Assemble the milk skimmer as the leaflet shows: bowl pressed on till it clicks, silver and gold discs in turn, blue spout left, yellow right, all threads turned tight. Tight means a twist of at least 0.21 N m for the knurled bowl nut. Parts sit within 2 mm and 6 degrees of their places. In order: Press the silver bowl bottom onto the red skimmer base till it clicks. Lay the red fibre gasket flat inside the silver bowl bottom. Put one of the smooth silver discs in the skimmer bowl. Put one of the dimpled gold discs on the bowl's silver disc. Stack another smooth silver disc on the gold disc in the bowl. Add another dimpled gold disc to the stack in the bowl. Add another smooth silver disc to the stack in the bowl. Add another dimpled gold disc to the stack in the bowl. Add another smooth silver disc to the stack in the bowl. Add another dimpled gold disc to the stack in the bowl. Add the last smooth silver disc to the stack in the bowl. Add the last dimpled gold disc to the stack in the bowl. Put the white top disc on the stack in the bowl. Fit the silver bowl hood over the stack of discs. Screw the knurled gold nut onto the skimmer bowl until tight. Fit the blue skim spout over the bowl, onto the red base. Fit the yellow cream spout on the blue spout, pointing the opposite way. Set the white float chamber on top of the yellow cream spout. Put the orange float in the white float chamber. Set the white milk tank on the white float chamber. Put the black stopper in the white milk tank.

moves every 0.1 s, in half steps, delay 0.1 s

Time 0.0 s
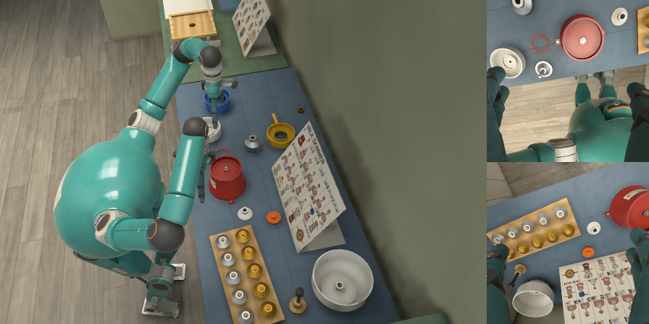C551 R462769455500600501504499600126t500425646i512574647m488574647e444737386 L468765530500600500496500400126t500575645i512426647m488426647e438743587

hold
R500494500e508504502 L500494500
R498482500500500498500e520508506 L498482500e494482500
R498470500e524500508 L496468500500500498500e490468500
R498456500500500498500e522490510 L496456500e492458498
R496444500e516480514 L496446500500500498500e496454496
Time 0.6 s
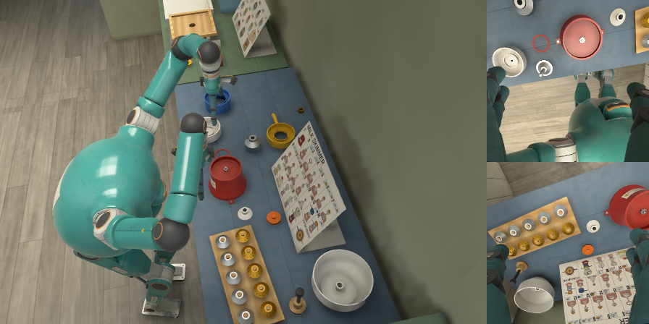C551 R462764455501600501504499600126t500425646i512574647m488574647e447738387 L467760530501600500496500400126t500575645i512426647m488426647e437739587

R498446500e510472514 L498446500e496454496
R498450500500500498500e502466510 L498450500e494454496
R498454500e496462506 L498454500e492454498
R496454502e490458506 L496454500500500498500e490454498
R498456500e484456504 L498456500e490456498
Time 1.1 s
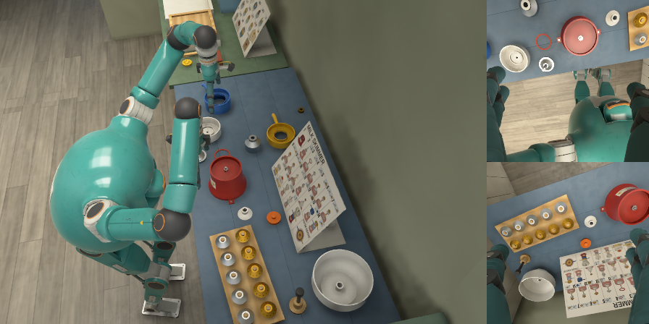C551 R461751455502600501504499600126t500425646i512574647m488574647e449730389 L466747530502600500496500400126t500575645i512426647m488426647e435726586

R498456500e480454502 L498458500e488456496
R498458500e480456504 L498460500e488458496
R500458500e476458506 L500460500e486458494
R502464500e474460506 L504464500e486460490
R506476500500500502500e472468506 L506476500500500502500e484464490
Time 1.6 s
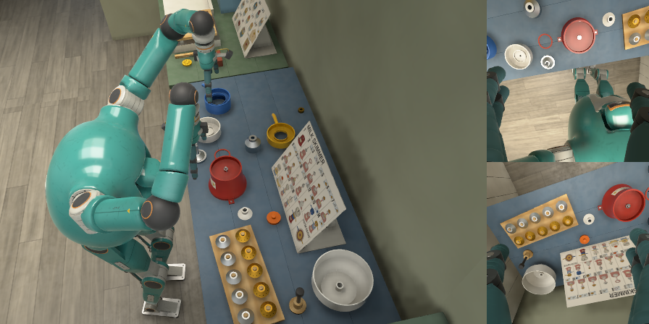C551 R460737455502600501504499600126t500425646i512574647m488574647e444717391 L466733530503600500496500400126t500575645i512426647m488426647e432714584

R510492500500500504500e476478504 L510492500500500504500e484472490
R512504500 L512506500500500504500
R510512500500500502500 L510512500
hold
hold
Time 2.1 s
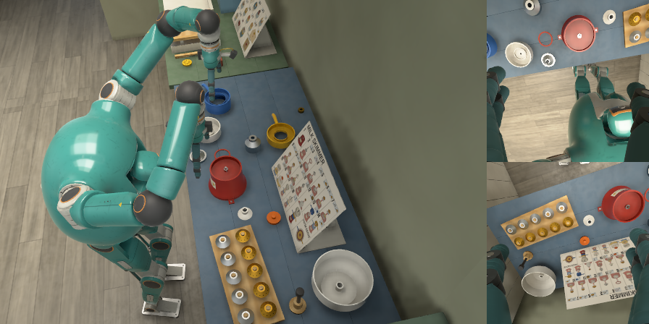C551 R463738455499600501504499600126t500425646i512574647m488574647e440714392 L468733530499600500496500400126t500575645i512426647m488426647e430710582

hold
R494480490500502500500e486482496 L490492506500498500500
R494470476500506500500e472470484 L486494512500496500500e480492512
R490490446500510500500e452470448 L478526520500492498500e462494532
R484526416500514500500t500504500i500496500m500496500e436482416 L470568526500490498500t500496500i500504500m500504500e460514552
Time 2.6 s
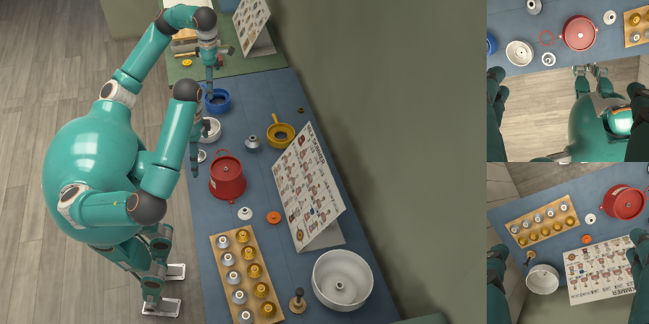C551 R461733451500600501507499600126t500425646i512574647m488574647e437710390 L466732531500600500498500400126t500575645i512426647m488426647e428708583

R482548396500518500500t500512500i500488500m500488500e426496400 L464596530500488500500t500488500i500512500m500512500e460532558
R480554390500518500500e428516400 L464604530500486500500t500488500i500512500m500512500e458538558
R482560390500518500500t500510499i500490499m500490499e434536406 L466610532500486500500t500490500i500511500m500511500e460540556
R482562390500518500500t500507499i500489499m500489499e434540416 L466610534500486500500t500493500i500511500m500511500e456540546
R482560390500520500500t500506500i500489500m500489500 L464608532498488500500t500494500i500504500m500504500
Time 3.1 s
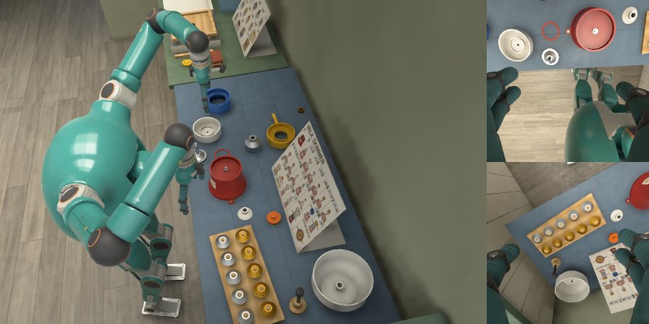C551 R457747422501600501523499597104t500438646i512560647m488560647e419712365 L457760540501600500510500401104t500562646i512440647m488440647e417716598

R482564392500520500500t500506500i500488500m500488500 L462610532498488500500t500495500i500504500m500504500
R482564392498518500500t500506500i500487500m500487500 L464610532500486500500i500500499m500500499
R482564392498518500500t500507500i500489500m500489500 L466610532500486500500t500495501i500509500m500509500
R484564394500518500500t500508500i500495500m500495500 L466610532500486500500t500501500i500502500m500502500
R484566396500518500500t500509500i500497500m500497500 L466610530500486500500t500498499i500501500m500501500
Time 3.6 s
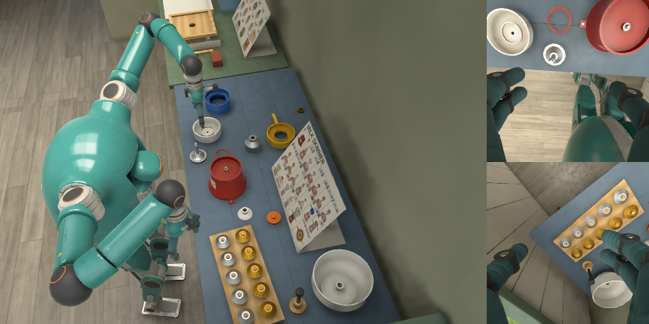C551 R452765392501600501540499592077t500448645i512542646m488542646e397724347 L448790548500600500523500403089t500554646i512448647m488448647e405726608

R484564404498518500500t500509500i500498500m500498500 L466612530500488500500t500484499i500512500m500512500
R486560416498516500500t500502500i500495500m500495500 L468606530500488500500t500498499i500499500m500499500
R492542448500510500500t500514498i500485498m500485498 L478576522500490498500i500498500m500498500e486506504
R496524478500506500500t500503500i500498500m500498500 L488546512500494498500e496492496
R500514490i500504500m500504500 L494530508e500484492
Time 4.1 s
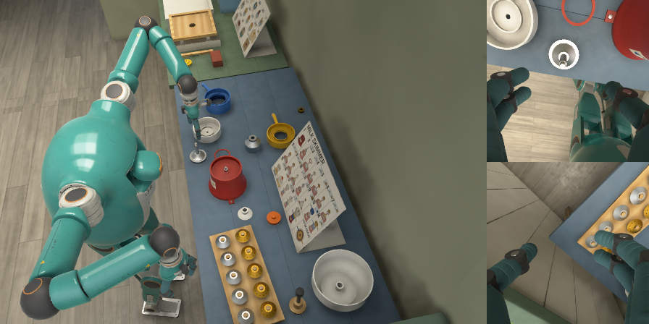C551 R448779372501600501552499586055t500461645i512533646m488533646e380729342 L440815555501600500533499406084t500551645i512450647m488450647e399733612

R500518494500502500500i500508501m500508501 L492532510502496502500e506490496
R500512494500502500500 L492528510502496500500e504494496
R498512494500502500500 L490530508500496500500e504498498
R498508496 L490538506500496500500e510502500
L492542506500496500500e516510500
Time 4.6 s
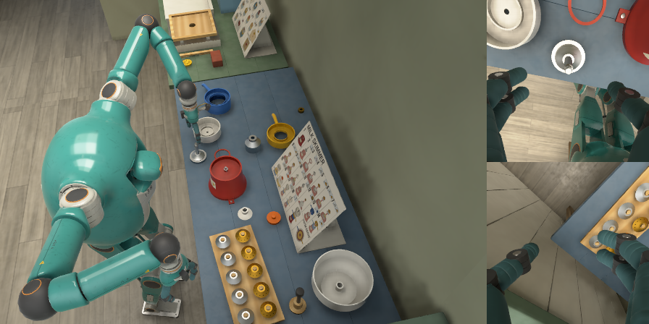C551 R448784370500600500553499584064t500459645i512540647m488540647e378730342 L438824557501600500536499407087t500553645i512448647m488448647e400730611

L496526502e510510500
L500508500
hold
hold
hold
hold
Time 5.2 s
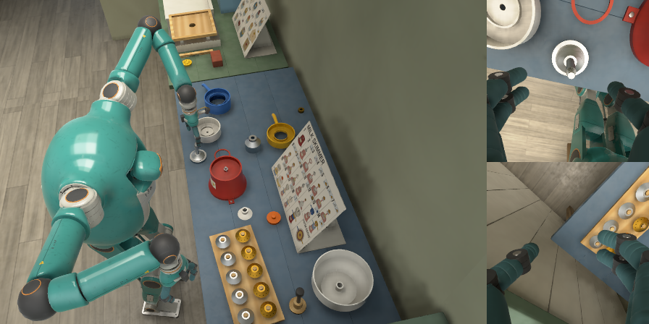C551 R448784370500600500553499585064t500459645i512540647m488540647e378730342 L437829557501600500537499407087t500553645i512448647m488448647e403732611

L500520500
L498542498e528514494
Re500504500 L498564496e542532494
L500580494e554542490
L500582494e556540486
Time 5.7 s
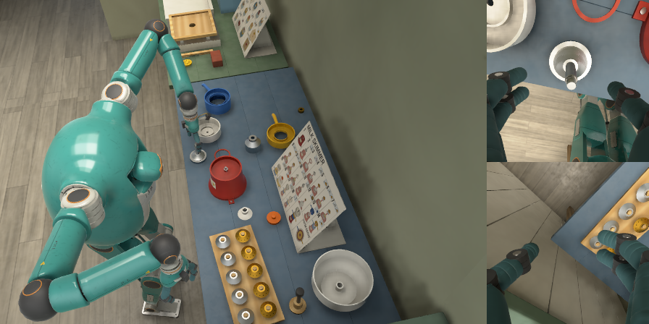C551 R448784370500600500553500585064t500459645i512540647m488540647e378731342 L437840557500600500538500407087t500553645i512448647m488448647e409735610

L498578494e554538482
L496564496
L500546498
L498540500
L500532500t500494500i500504500m500504500
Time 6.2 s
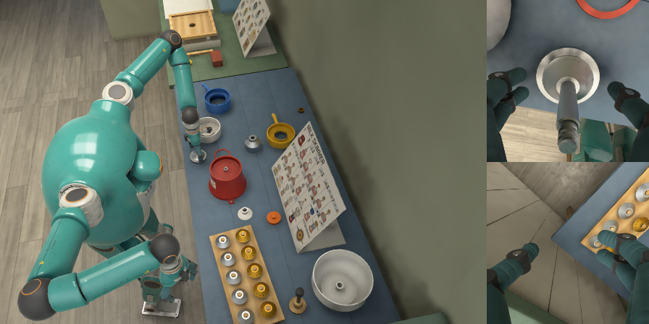C551 R448784370500600500553499585064t500459645i512540647m488540647e378730342 L437857556500600500538500407087t500553645i512448647m488448647e421745606

L502518500
Li500505500m500505500
L502502500i500505500m500505500
L500502500i500505500m500505500
Lt500499500i500505500m500505500
Lt500498500i500505500m500505500
Lt500497500i500505500m500505500
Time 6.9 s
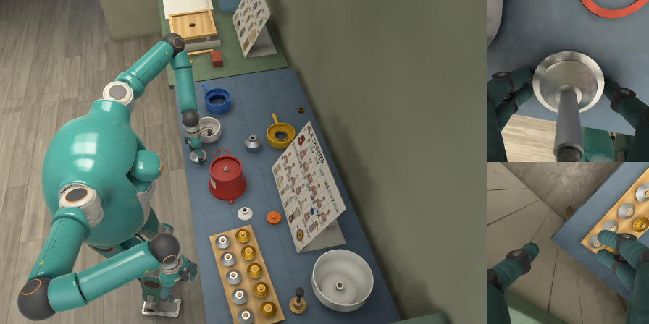C551 R448784370500600500553499585064t500459645i512540647m488540647e378730342 L437860556500600501538500407076t500547645i512454646m488454646e423748605

Lt500497500i500505500m500505500
Lt500502500i500505500m500505500
Li500505500m500506500
Li500505500
Li500505500m500505500
Li500501500m500505500
hold
Lt500494500i500504500
Lt500478498i500516499m500515499
Lt500464492i500527495m500526495
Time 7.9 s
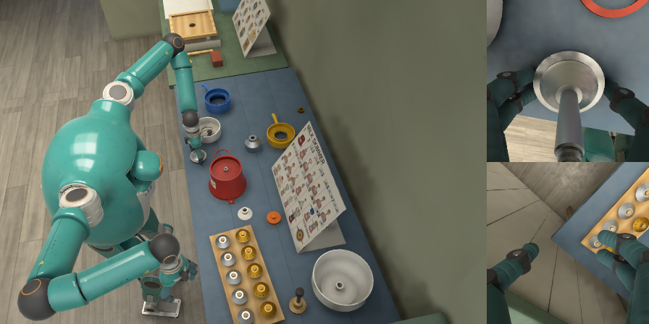C551 R448784370500600500553499585064t500459645i512540647m488540647e378730342 L437860556500600501538500407070t500546645i512458646m488459646e423748605

Lt500461489i500531493m500531493
Lt500461488i500533492m500533492
Li500534492
L502500500
L506484500t500462489
L514462500
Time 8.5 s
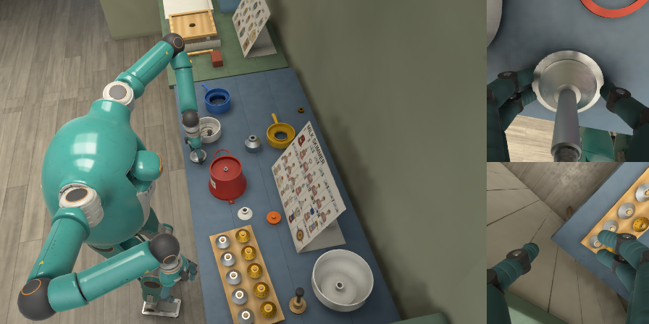C551 R448784370500600500553499585064t500459645i512540647m488540647e378730342 L437860556500600501538500407065t500542645i512459646m488460646e423748605

L530434500
L544412496e478446502
L554398486e484444496
L558392476e492452490
L558386468500498500500e498454486
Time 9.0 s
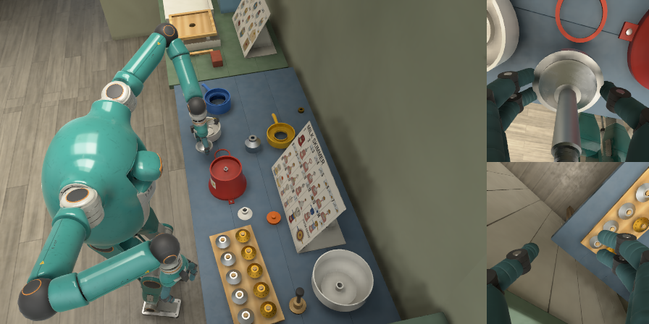C551 R448784370500600500553499585064t500459645i512540647m488540647e378730342 L448839554501600500538499407065t500542645i512459646m488460646e418737606

L552390462e508460482
L550390456e516462476
L550390452e520460472
L548392448e526460466
L546396444e532460458
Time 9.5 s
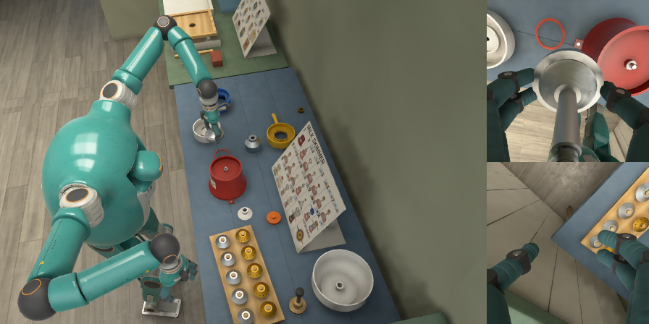C551 R448783370500600500553499585064t500459645i512540647m488540647e378730342 L461809543501600500538499408065t500542645i512459646m488460646e420726600

L544404434e538458450
L542418422e544460440
L530472420e552478438
L518530424e556500442
L506586448e556526458
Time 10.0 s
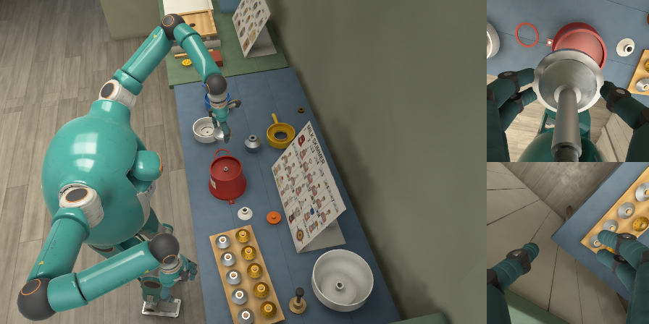C551 R448784370500600500553499585064t500459645i512540647m488540647e378730342 L471792523500600500538500408065t500542645i512459646m488460646e431716586

L500612472e544538474
L496620490498500500500e538546484
L496604496e530544488
L496584500e526540490
L498558500e516528492
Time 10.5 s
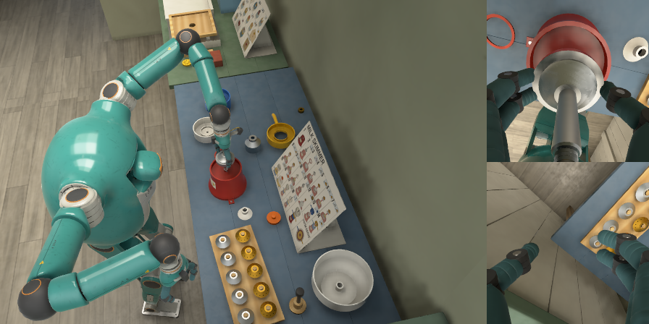C551 R448784370500600500553500585064t500459645i512540647m488540647e378730342 L471820517500600500538500408065t500542645i512459646m488460646e444726577

L500530500
hold
hold
hold
L498510498
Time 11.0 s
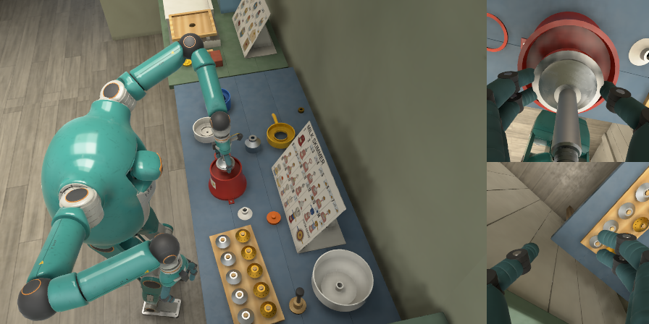C551 R448784370500600500553499585064t500459645i512540647m488540647e378730342 L471826517500600499538499408065t500542645i512459646m488460646e446730576

L498518498
L498520498
L500516500
L500516500
L498514500
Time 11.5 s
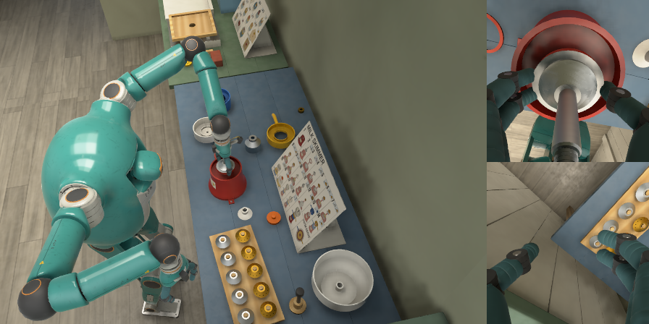C551 R448784370500600500553499585064t500459645i512540647m488540647e378730342 L471831517500600499538499408065t500542645i512459646m488460646e447732575

L498516500
L500516500
L500520500
L500526500
hold
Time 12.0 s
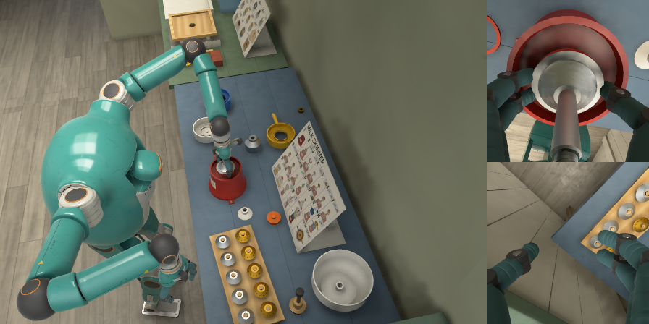C551 R448784370500600500553499585064t500459645i512540647m488540647e378730342 L471833517501600500538499408065t500542645i512459646m488460646e448734575

hold
L498516502
L498508502
L500500502
L500496502
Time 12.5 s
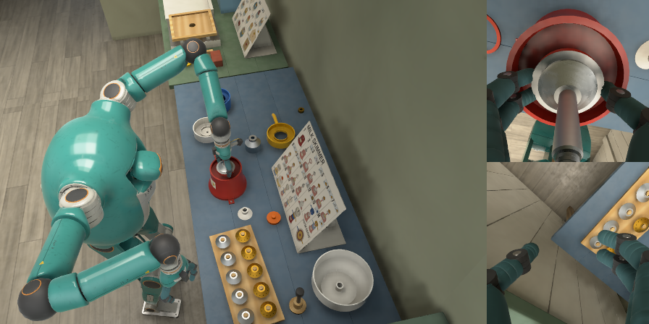C551 R448784370500600500553500585064t500459645i512540647m488540647e378730342 L471833517500600500538500408065t500542645i512459646m488460646e448734575

L500494500
hold
L500496500
hold
Lt500470493i500525495m500524495
Lt500489499i500509499m500508499
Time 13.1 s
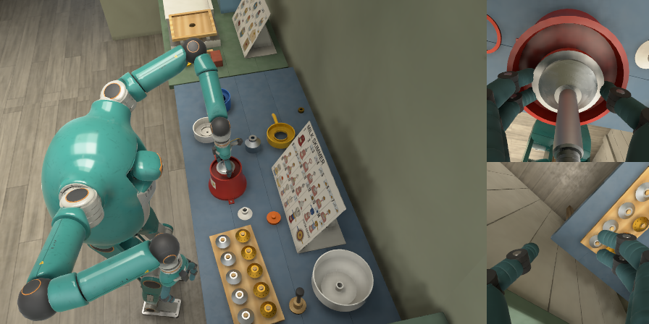C551 R448783370501600500553499585064t500459645i512540647m488540647e378730342 L471832517500600500538500408066t500543645i512459646m488460646e448734575

Lt500501500i500499500m500499500
Lt500502500i500498500m500498500
L500496500t500503500i500497500m500497500
Lt500503500i500496500m500496500
L498500500t500505500i500494500m500493500
L498488500t500503500i500496500m500495500
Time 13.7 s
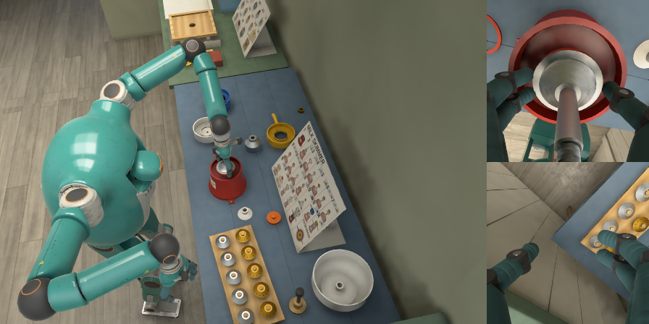C551 R448784370500600500553499585064t500459645i512540647m488540647e378730342 L471832517500600499538499408073t500546645i512456646m488457646e448733575

L500478502
L500482500
hold
L500500500
hold
hold
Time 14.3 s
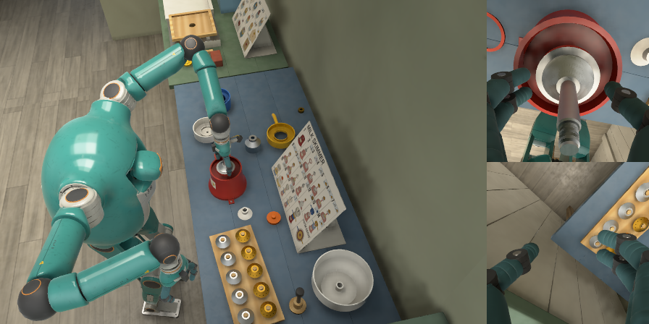C551 R448784370500600500553499585064t500459645i512540647m488540647e378730342 L471828517500600499538499408080t500549645i512452646m488452646e447732576

Lt500504501i500496501m500496501
Lt500512503i500488502m500488502
Lt500518502i500480501m500480501
Lt500520499i500479499m500482500
Lm500485498
Lt500508498i500493499m500492499
hold
